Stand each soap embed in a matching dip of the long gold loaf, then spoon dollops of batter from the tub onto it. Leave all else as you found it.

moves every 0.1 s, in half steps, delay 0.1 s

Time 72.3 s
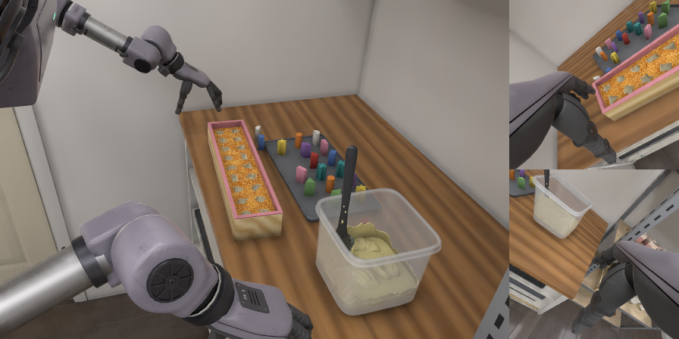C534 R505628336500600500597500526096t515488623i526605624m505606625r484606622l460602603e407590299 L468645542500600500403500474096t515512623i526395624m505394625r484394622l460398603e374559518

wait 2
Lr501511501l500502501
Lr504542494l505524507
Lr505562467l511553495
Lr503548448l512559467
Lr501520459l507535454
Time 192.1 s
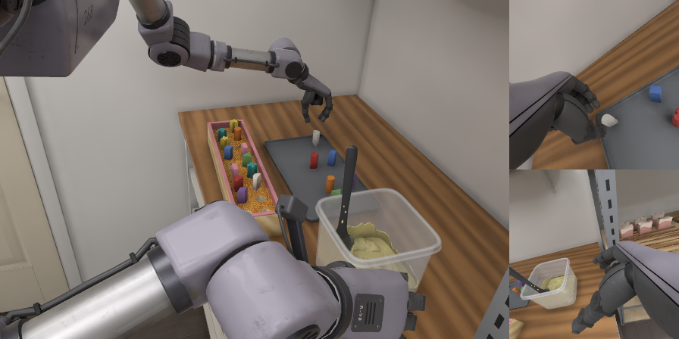C534 R534601339503568573599507489096t515488623i526605624m505606625r484606622l460602603e429578285 L555652541500600499404500471031t515476624i522431625m505431625r489460566l473463560e461583500

L498530500
L498512500502500500500
hold
hold
L498516500500504500500t500498500i500501500m500502500
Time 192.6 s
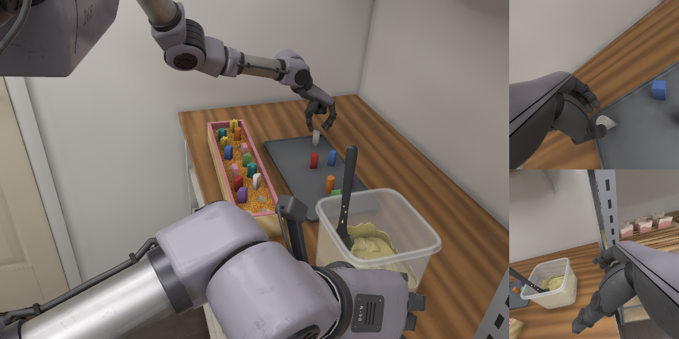C534 R534601339503568573599507489096t515488623i526605624m505606625r484606622l460602603e429577285 L558658541500600500404500472031t515476624i522431625m505431625r489460566l473463560e467584497

L498528502500506500500t500495500i500504500m500505500
L500528500t500495500
L500518500t500495500i500504500m500505500
L500510500t500495500i500505500m500505500
L500504500m500505500
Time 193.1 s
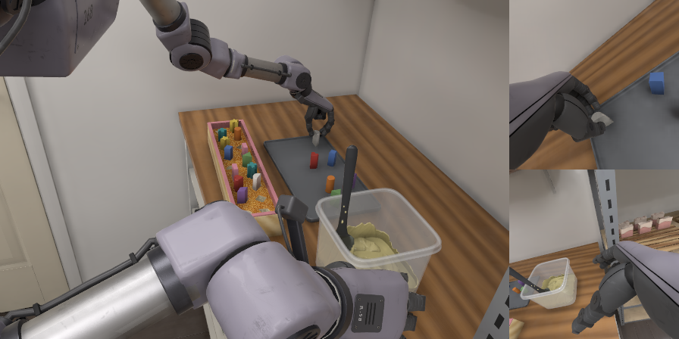C534 R534601339503568573599507489096t515488623i526605624m505606625r484606622l460602603e429577285 L557663541500600500403500475021t515471624i522435625m505436625r489460566l473463560e471583496

Lt500495500i500505500m500505500
Lt500495500i500505500m500505500
Lt500495500i500505500m500505500
Lt500498499i500501499m500501499
Lt500493497i500502498m500502498r500500499l500500499
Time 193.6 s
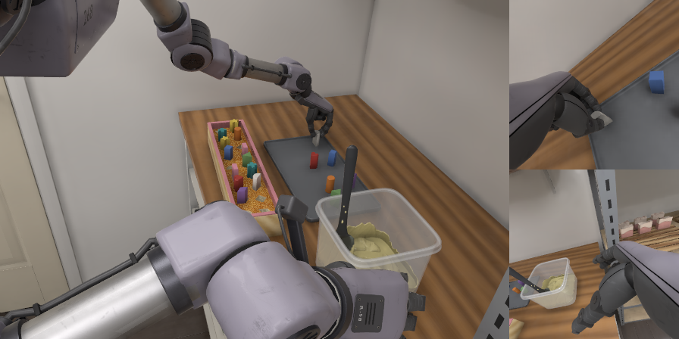C534 R534601339503568573599507489096t515488623i526605624m505606625r484606622l460602603e429577285 L557663541500600500403500475010t515466625i521441626m505443626r489460566l473463560e471583496

L498498500t501489496i500504498m500504497r500500497l500500497
L500476500t501488497i500505499m500505498
L498448500500498500500t501489497i500506499r500500497l500500497
L483414489500488500500t501490497r500500497
L461396472500474500500l500500498
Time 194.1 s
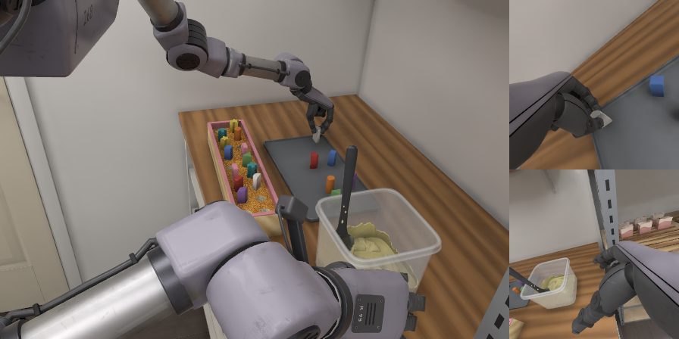C534 R534601339503568573599507489096t515488623i526605624m505606625r484606622l460602603e429577285 L557658541500600500403500474008t515464624i522440625m505442625r489460563l473463557e467584497

L433412445500456500500r500500497l500500498
L410438425498438500500
L392470413498426500500r500499497l500499498
L390488412500422500500
L390500410500422500500
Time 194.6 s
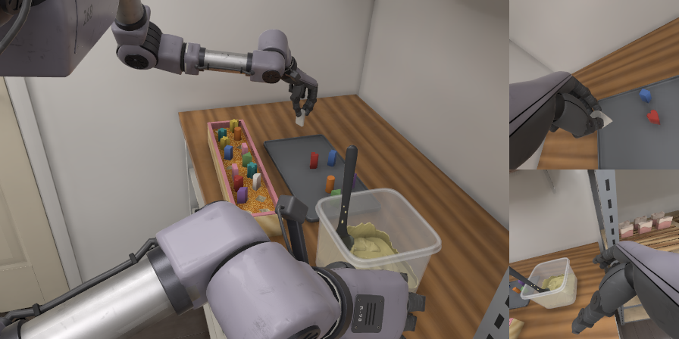C534 R534601339503568573599507489096t515488623i526605624m505606625r484606622l460602603e429577285 L540640527500600500422500438008t515464624i522441626m505442625r488459558l473462554e439586500

L392502413500424500500r500499499l500499498
L390502414498424502500
L388504410498422502500
L392504413500424502500
L398506415500428502500r500499499l500499500
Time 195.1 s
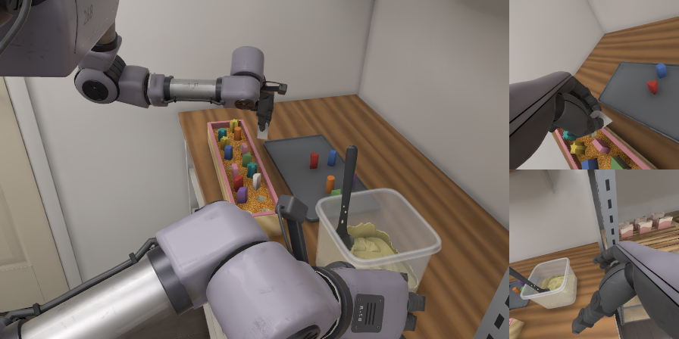C534 R534601339503568573599507489096t515488623i526605624m505606625r484606622l460602603e429577285 L512639505501600500478500402008t515464624i522441626m505442625r488458556l473461551e424595472

L421512436498444504500
L446516455498462504500
L473514477
L493508490500494502500
L500502500
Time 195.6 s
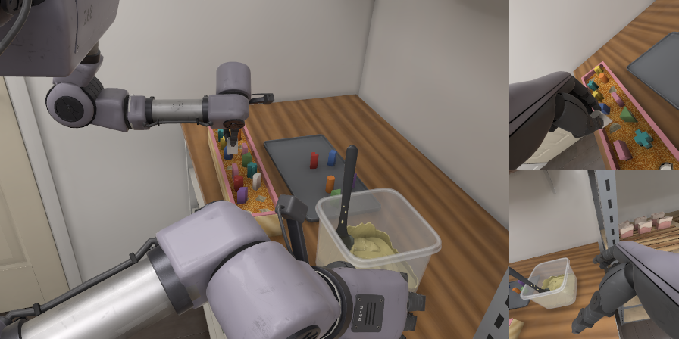C534 R534601339503568573599507489096t515488623i526605624m505606625r484606622l460602603e429577285 L494641491500600500521500402008t515464624i522441626m505442625r488457555l472460551e419596451

hold
L500502500500502500500
L500514498504506498500
L500526498506510496500
L498536498
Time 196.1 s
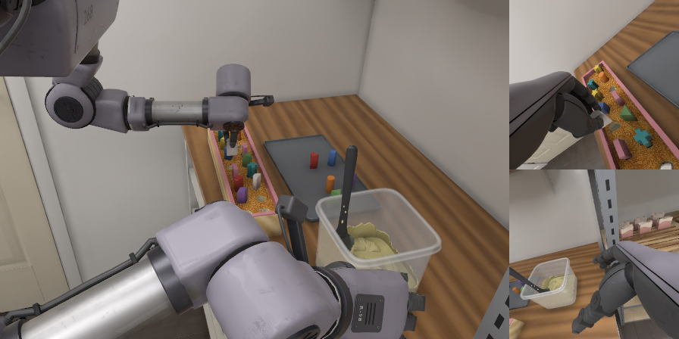C534 R534601339503568573599507489096t515488623i526605624m505606625r484606622l460602603e429577285 L494642491500600501520501402008t515464624i522441626m505442625r488457555l472460551e418596450

L498536500
L500532500
L500526500
L500522500
L500516500
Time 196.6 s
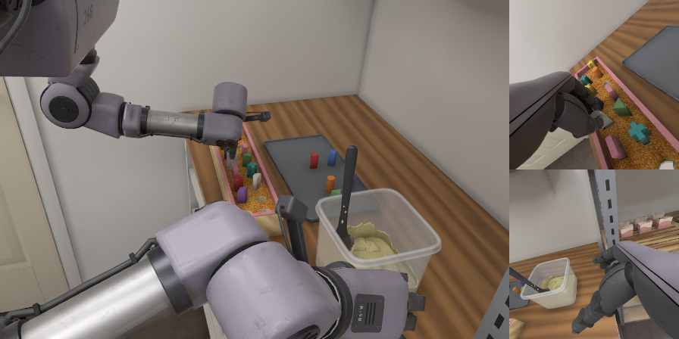C534 R534601339503568573599507489096t515488623i526605624m505606625r484606622l460602603e429577285 L494651491501600503517503401008t515464624i522441626m505442625r488457555l472460551e417596449

L500514500
L500512500
hold
L500502500
hold
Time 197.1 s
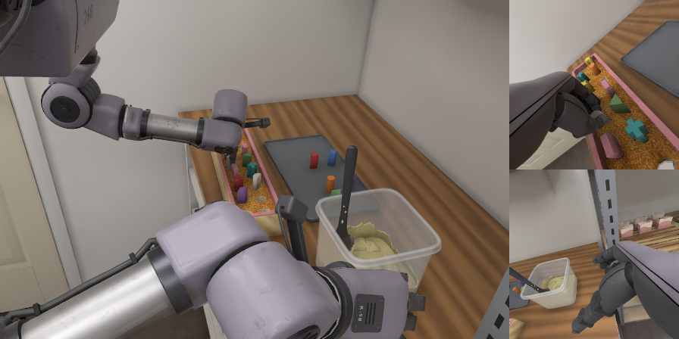C534 R534601339503568573599507489096t515488623i526605624m505606625r484606622l460602603e429577285 L494654491502600503517503401008t515464624i522441626m505442625r488457555l472460551e417596449

hold
Lt500495499i500503499m500503499
L500502500t499500500i500501500m500501500
Lt500501500i500499500m500499500
hold
Lt501500500i500499500m500499500
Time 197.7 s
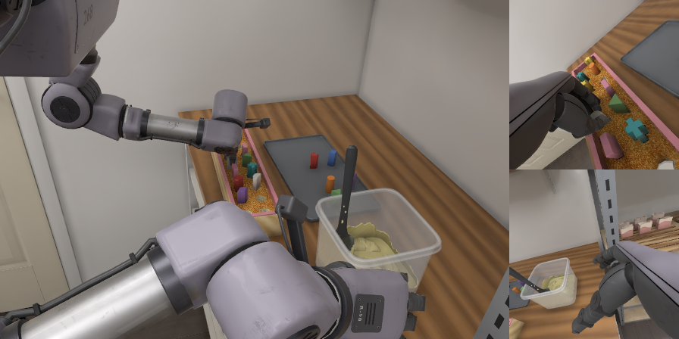C534 R534601339503568573599507489096t515488623i526605624m505606625r484606622l460602603e429577285 L494654491502600503517503401010t515466625i522440626m505442626r488457555l472460551e417596449

Lt500501500i500498500m500498500
Lt500505500i500495500m500494500
Lt500508500i501493500m500491500r500502505l500501504
Lt500510500i501491500m500490500r500501505l501502505
Lt500508500i501492500m500492500r500501505l501502506
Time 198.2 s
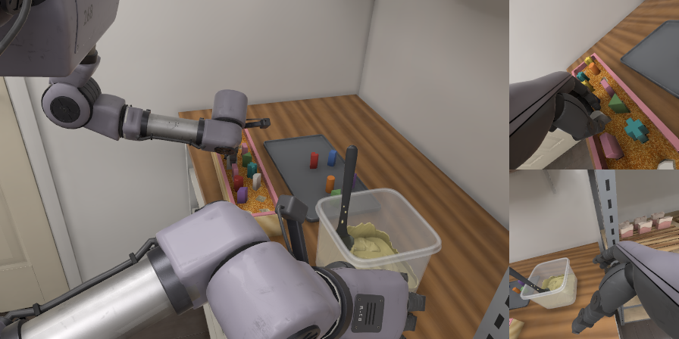C534 R534601339503568573599507489096t515488623i526605624m505606625r484606622l460602603e429577285 L494654491502600503517503401021t515471625i522435626m505435626r488458557l472461552e417596449

Lt500505500r500501505l500501504
Li500498500r500501505l500500503
Lr500501504
hold
L500500500502500500500
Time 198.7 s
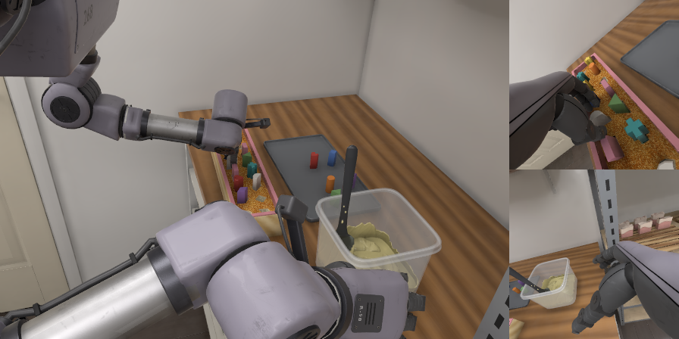C534 R534601339503568573599507489096t515488623i526605624m505606625r484606622l460602603e429577285 L494654491502600503517503401036t515478625i523427626m505427626r489459565l473462559e417596449

hold
hold
hold
L500498500
L500494500
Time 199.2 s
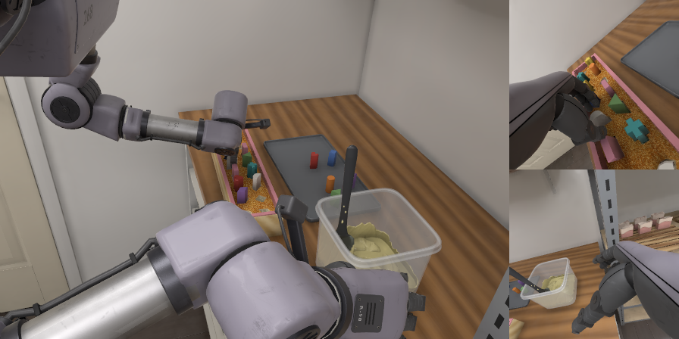C534 R534601339503568573599507489096t515488623i526605624m505606625r484606622l460602603e429577285 L494654491502600504517504401037t515479625i523427626m505427626r489460566l473462559e417596449

L504482502
L514466505
L537462512498502500500
L571470524
L600482535498502500500
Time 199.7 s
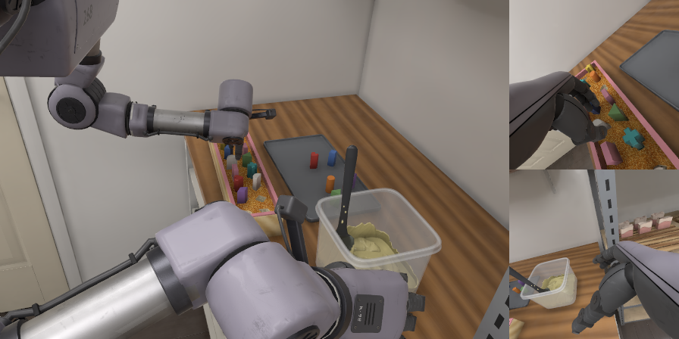C534 R534601339503568573599507489096t515488623i526605624m505606625r484606622l460602603e429577285 L499648492502600503516503401037t515479625i523427626m505427626r489460566l473462559e420597450

L616490540498502502500
L624496542498504502500
L626498542
L624500540498502500500
L622502540498502500500
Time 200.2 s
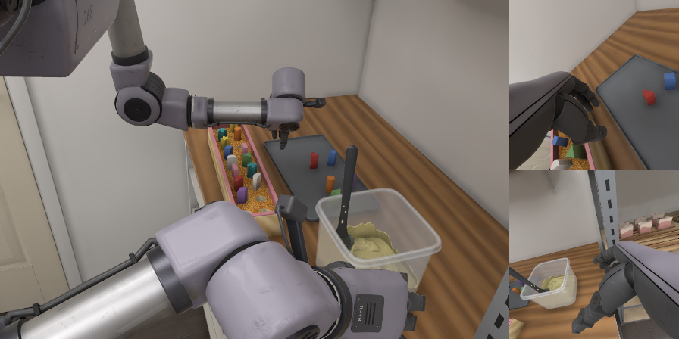C534 R534601339503568573599507489096t515488623i526605624m505606625r484606622l460602603e429577285 L529646503500600501514501401037t515479625i523427626m505427626r489460566l473462559e448600460

L610516538498504500500
L587540530
L555556519500502500500
L526556507
L506540500
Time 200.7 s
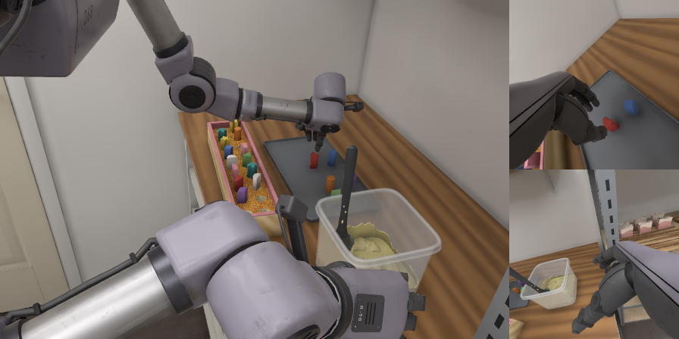C534 R534601339503568573599507489096t515488623i526605624m505606625r484606622l460602603e429578285 L551654510499600500512500401037t515479625i523427626m505427626r489460566l473462559e475594464

hold
hold
hold
hold
L500516500t500496500i500505500m500504500
L502528500498500500500t500494500i499506500m500506500
